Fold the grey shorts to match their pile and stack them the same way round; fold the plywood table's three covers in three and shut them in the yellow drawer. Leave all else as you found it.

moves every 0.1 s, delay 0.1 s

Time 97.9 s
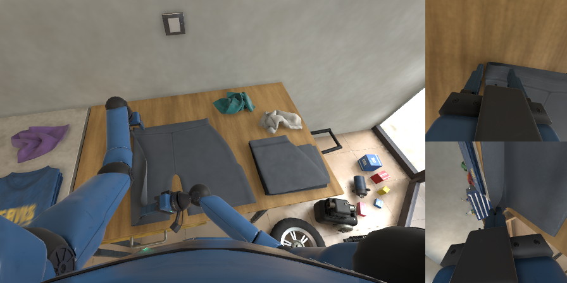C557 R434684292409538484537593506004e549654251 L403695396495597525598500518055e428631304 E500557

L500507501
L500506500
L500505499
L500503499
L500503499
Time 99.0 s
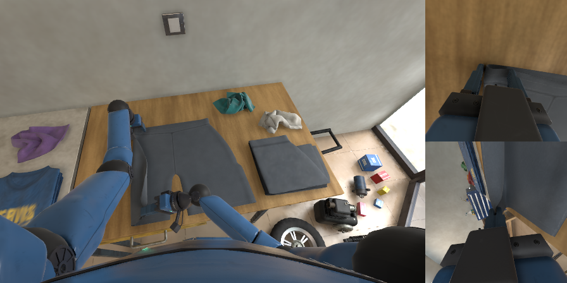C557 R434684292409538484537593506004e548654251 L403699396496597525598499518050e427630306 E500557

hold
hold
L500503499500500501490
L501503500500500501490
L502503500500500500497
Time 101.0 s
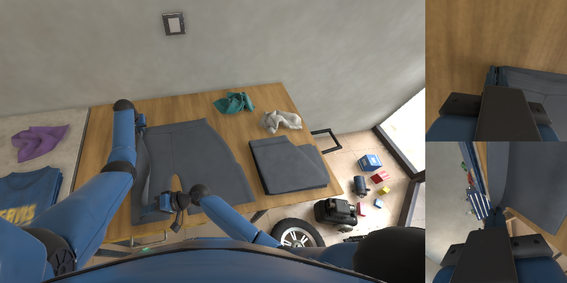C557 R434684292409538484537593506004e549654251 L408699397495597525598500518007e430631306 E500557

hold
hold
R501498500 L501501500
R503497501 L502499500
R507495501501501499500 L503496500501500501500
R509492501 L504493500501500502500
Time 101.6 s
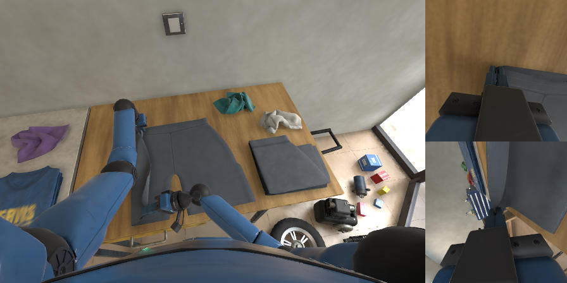C557 R435682292409538485538592506004e550654250 L408698397494596526598501518007e431632305 E500557

R511490500501501498500 L504489500501500502500
R513489500501501498500 L505488500501500502500
R514489501501501498500 L505488500501500503500
R514490501501501498500 L506488500501500503500
R514489502501501498500 L506488501502500502500
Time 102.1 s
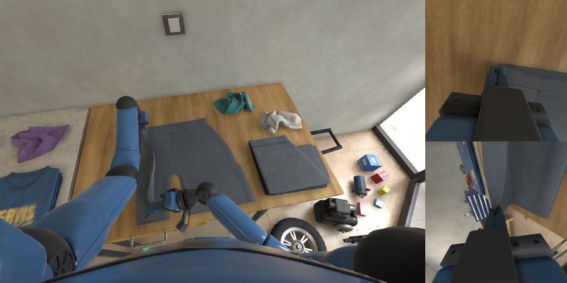C557 R443676293410542487542591508004e554654246 L411692397490596528598505518007e433634303 E500557

R514490502501501498500 L506489500502500502500
R514492501501501499500 L508490500501500503500
R514493501501502499500 L509490501501500503500
R515493502501502498500 L510489502502500503500
R516492502502502498500 L513489503503501503500
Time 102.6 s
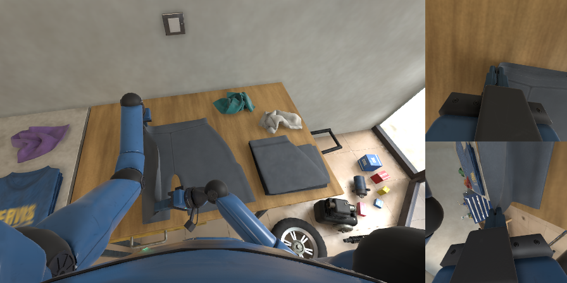C557 R451672294412546491545589508004e558653242 L416686398485594531598510518007e436636301 E500557

R517492502502502498500 L514489503503501503500
R517493503501502498500 L515489503503500503500
R518494503501502498500 L517490503503500503500
R518494503501502498500 L517491503502501503500
R518494503501502498500 L518492503502501503500
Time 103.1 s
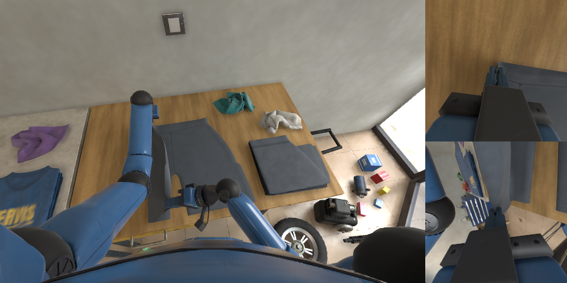C557 R461668296413549496549587509004e561653237 L424680399480591536597514518007e441637299 E500557

R518495503501501498500 L518493504503500503500
R518497503502501498500 L517495504503500502500
R519498503501501498500 L517496503503501502500
R519500503501500498500 L517498503503501502500
R519501503501500497500 L517500503502500502500
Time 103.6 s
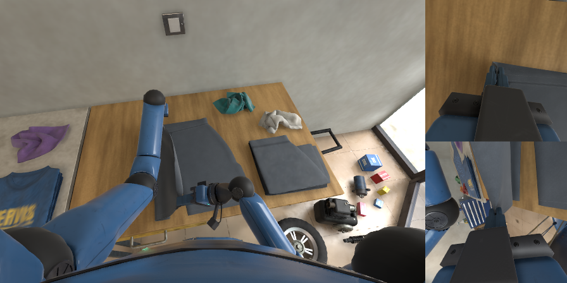C557 R471667298415553499552585510004e562652232 L434678401476588541597518518007e446638298 E500557

R519501503501500497500 L518501504502500501500
R520502503501500497500 L518500504503501501500
R520503503501500496500 L518500504503501501500
R520503503500500496500 L518500504502501502500
R521504503500500497500 L519500504502500502500
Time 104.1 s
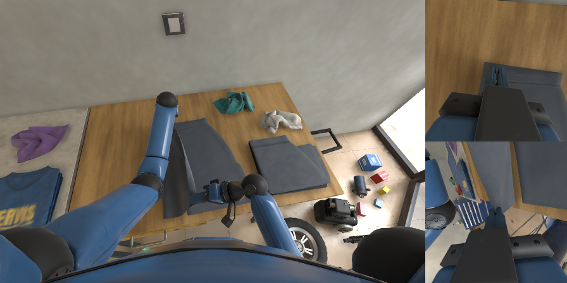C557 R482668299418558499558581511004e561651228 L444678403474586545596520518007e450638298 E500557

R521505503501500497500 L519501503502500501500
R520505503501500496500 L517501503502501501500
R520505503500500496500 L517501503502501500500
R520505503500500497500 L516501503502500500500
R519505503500500497500 L514501503502500501500
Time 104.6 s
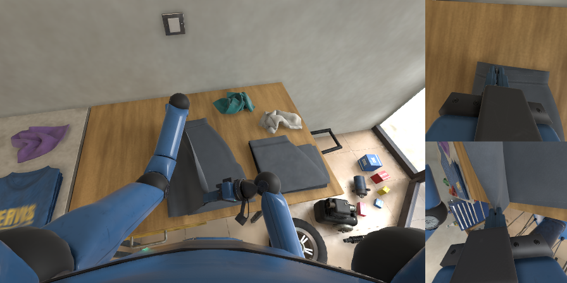C557 R494671301422562500562578512004e558651225 L454679405473584548596520518007e455637299 E500557

R519507503500499497500 L514502503502501501500
R519508503499499497500 L514503502502501500500
R520509503 L514504502502500500500
R521511503499499497500 L513505503502500500500
R522513503499499497500 L513506503
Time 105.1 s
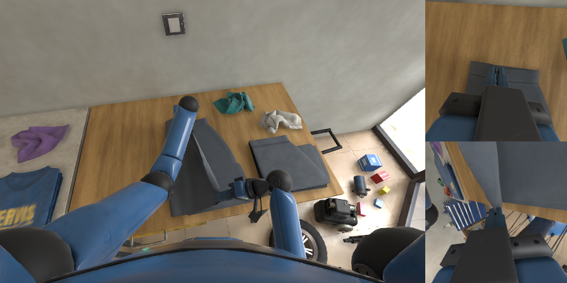C557 R504675303424565499565575512004e554651225 L461681406473582551596521518007e457636299 E500557

R522513503499499497500 L513507502502501501500
R521514503499499497500 L513508502
R520514503500498497500 L512509501501500500500
R518513502 L511507502502500500500
R516512502499499498500 L509507502
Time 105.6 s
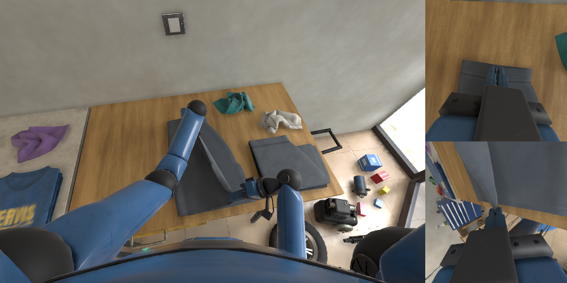C557 R516682305427568496568573513004e551652228 L468685407473580553596521518007e460635300 E500557

R514510502499499498500 L508506501501501500500
R512509502499499498500 L507505501501501500500
R509506501 L505504501
R506503500 L503501501501500500500
R503502500500499499500
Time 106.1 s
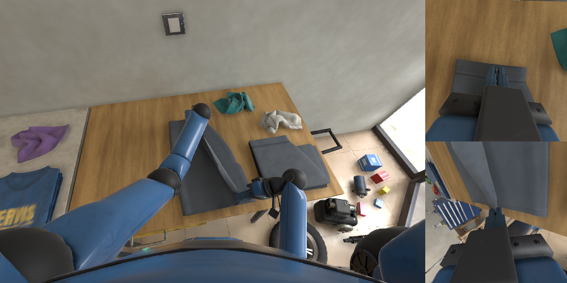C557 R523687306429570494569571512004e549652231 L472688408473579555596521518007e463634301 E500557

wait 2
R500499499
hold
R501500499 L501501500500500501500
R503502500500500499500 L502502501500500502500
R505504501499499498500 L504503502500500503500
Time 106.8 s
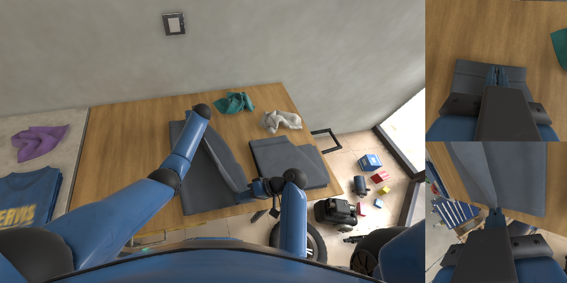C557 R523688306429570494569571513004e549652231 L472688408473579555596521518007e463634301 E500557

R507506501499499497500 L506505502499500504500
R510507501499499496500 L508506502499500506500
R511508502498498496500 L509506502499500507500
R511508502498498496500 L509506503499500506500
R510508502499498497500 L509506502499500506500
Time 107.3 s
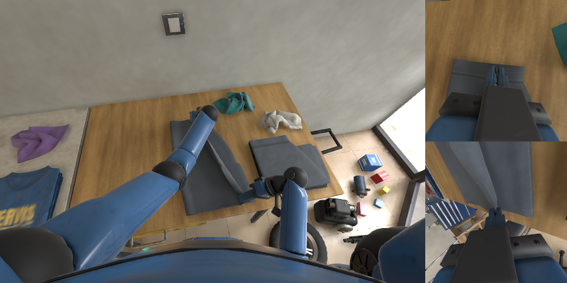C557 R528692307434574490573567513004e550653235 L476692409464577553593531517007e469627307 E500557

R508506501499498497500 L507505501499500505500
R505504501 L504503501500501503500
R503502500 L502501501
R501500499500500499500 L501500500500500500500
hold
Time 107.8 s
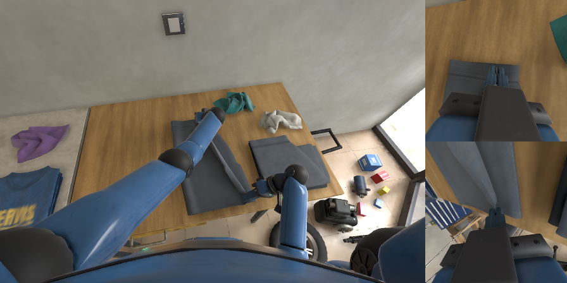C557 R531694308436576488575565514004e550653237 L479694410460575553591537517007e472621311 E500557

R500500500
hold
R500500500500500500515 L499500500500500500511
R500499499500500499514
hold
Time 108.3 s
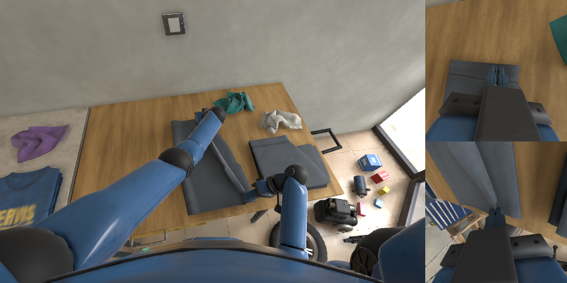C557 R531695308437576488575564514004e550653237 L479694410460575552591537517010e472621311 E500557

hold
hold
hold
R500500500500500500507 L500500500500500500507
hold
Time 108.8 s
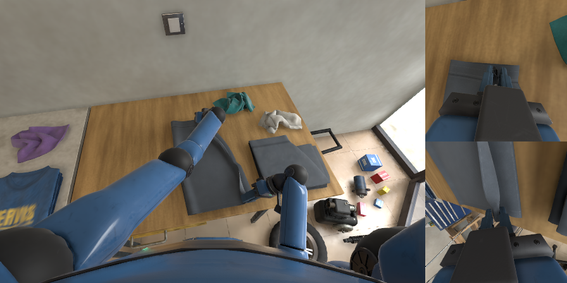C557 R531694307437577488576564514018e550653236 L479694410460575553591537517024e472621311 E500557

R501499500 L501499500
hold
hold
hold
R500500500500500500507 L500500500500500500507
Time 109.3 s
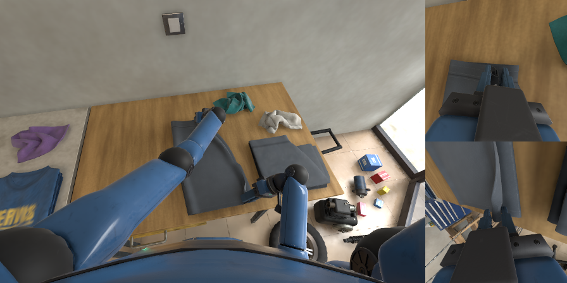C557 R531694307437577488576564514025e550653237 L479694410460575553591537517025e473621311 E500557

hold
R501499500 L501499500
R503498501502501500500 L504499500500500499500
R506498501503502499500 L506499500500500497500
R510498501504503497500 L510499500501500494500
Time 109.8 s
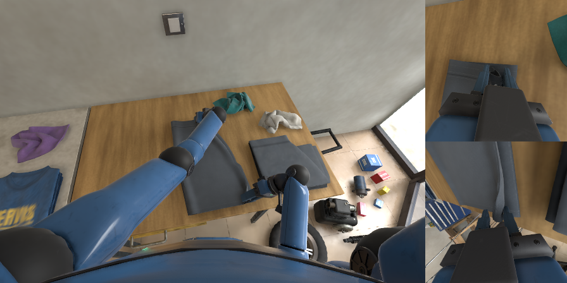C557 R532694308437577490576563514032e550653236 L480694410461576552592536517032e473621311 E500557

R513498502506504496500 L514499500502500492500
R516497502507504495500 L518499501502500491500
R519497502507504494500 L520499502502500490500
R520497503508504492500 L521497502502500490500
R519496504508504492500 L519498501502500490500
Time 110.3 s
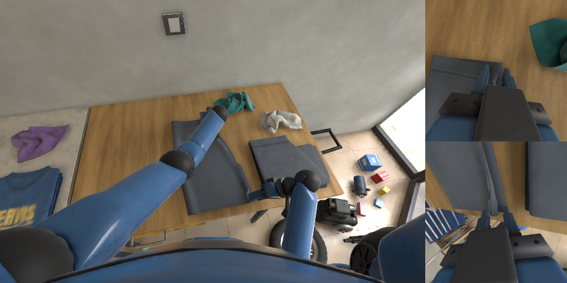C557 R541692309445583505583554515032e547652232 L489693411473579555596520518032e473622310 E500557

R515495506507503492500 L515497501502500491500
R511494507506503492500 L510496501501500493500
R506492510506502492500 L505493499500500494500
R503490513506501492500 L500489495499500495500
R502485518505501491500 L497483491498501497500
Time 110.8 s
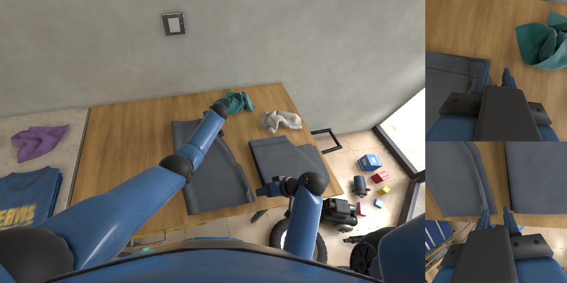C557 R547688314460590519591537517032e546651228 L495690410486582556598505519032e471627306 E500557

R503481522505501491500 L495478488497501497500
R503479523505501491500 L494475487497500497500
R503478524505501491500 L494473486497499498500
R502479523505501493500 L495474486497500498500
R502482520504501494500 L495477487497500499500
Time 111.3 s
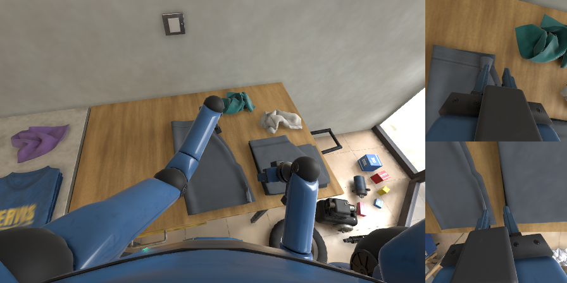C557 R549678326475593528596521518032e550653235 L493677404490585552598501518032e468633300 E500557

R502487515502500495500 L496483490497499499500
R501491510501500497500 L497489494
R501495505 L498494497499500500500
hold
hold
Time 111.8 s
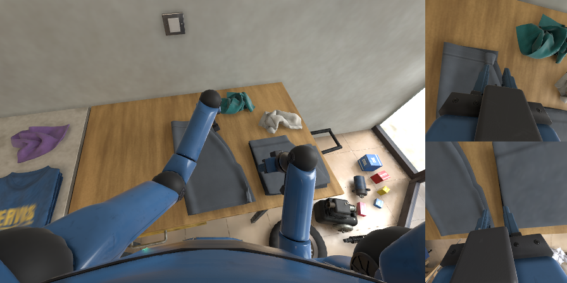C557 R550673332481593531597514518032e552654243 L491670400491587549598500518032e466635298 E500557

R499500500501499499503 L499499498499501501503
R498500501501497498506 L498499496499503501506
R496500503500495498500 L496500493498505502500
R494501504500493498509 L493501490497507504509
R493501506500490497500 L491501486496509505500
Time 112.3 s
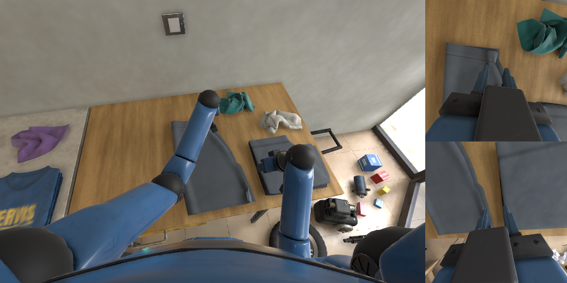C557 R548673333481593530596511525041e552654244 L490670397491588547599504510041e465636297 E500557

R492501507500488496500 L490501483496511505503
R491502507501486495500 L489501482495513505500
R490502508501485495505 L488502480494514506500
R490502508500484495500 L488501478494515507500
R489502509500483495503 L488502477494516507505
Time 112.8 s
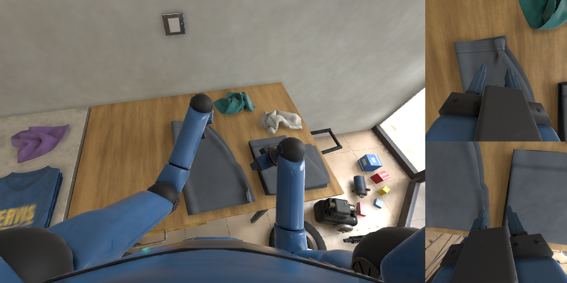C557 R543674338482595526586502551046e552654251 L483671386493591540598515484044e461641291 E500557

R489502509501483495500 L487502477494516506500
R489502509501483495503 L487502478494516506503
R489502508500484496500 L488502478493516505500
R490503508500484496503 L489502479493515505503
R491503508500484497500 L490502481494514504500
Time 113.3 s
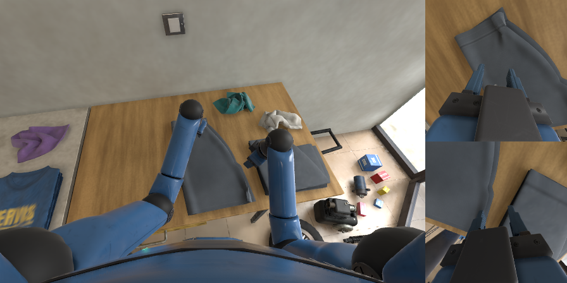C557 R537676342483596521565495576055e552653258 L477672373494595531586521453055e457645284 E500557

R492503507499485498500 L491502481495513503503
R492503506499485498500 L492503482495513502500
R492503507500485498505 L493505483494513501500
R492505507499485498500 L493506483494513501500
R492506507499484498500 L492508482494514501505
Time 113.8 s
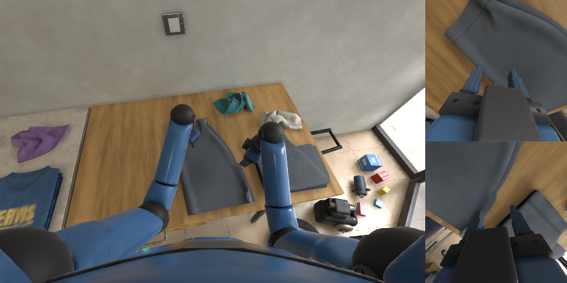C557 R532678346482597515542494590060e551652264 L472674364497597523571518432058e454647280 E500557

R492507507499483498500 L492509482494515501500
R492508507499482498505 L492510481494515502500
R492508507499482498500 L493511481494515501500
R492508507499482498500 L493511482494515501505
R492508506499483498500 L493512483494515501500
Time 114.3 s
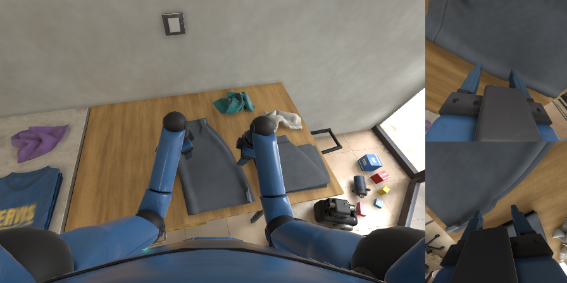C557 R528682350483598506509495599065e549651271 L468680354500599512548511413068e451649275 E500557

R492507506499484498505 L494511484495514501500
R493507505499486498500 L495511485495512501500
R495507505499487498500 L495510486496511501505
R496506504499489499500 L496508488497509501500
R496504504499491499505 L497506491497507500500
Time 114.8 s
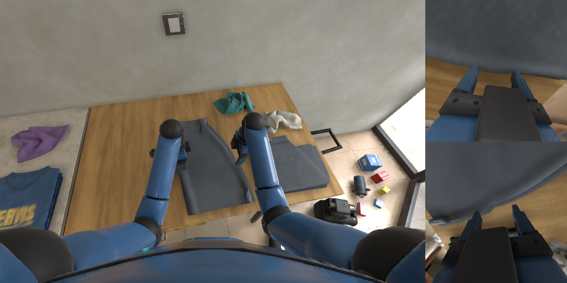C557 R524687353486599499480498598070e547649277 L465686345500600503525503403073e449651270 E500557

R497503502500494499500 L498505494498505500500
R498502501500496500500 L498503496498504500500
L499501498
L500500499500500500503
hold
